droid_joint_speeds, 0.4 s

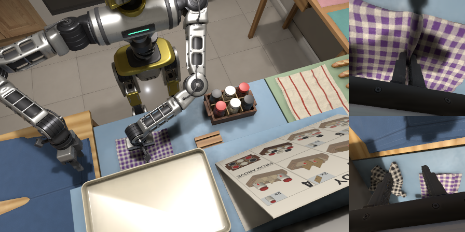R joints 100 79 -109 118 -106 66 -47, 432 -347 1003, 34 0 -94, -94 0 -34, 54. L joints 61 -10 -90 61 62 -81 72, 401 -118 837, 1 0 -100, -4 -100 0, 6. Torso joints 485. Base. Camera 713 -22 1849, -38 7 -92, 28 96 -4

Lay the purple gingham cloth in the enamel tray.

[0.00, 0.00, 0.00, 0.00, 0.00, 0.00, 0.00, 0.51, 0.07, 0.03, 0.06, 0.12, 0.03, -0.11, 0.04, 1.00, 0.000, 0.000, 0.000, 0.000]
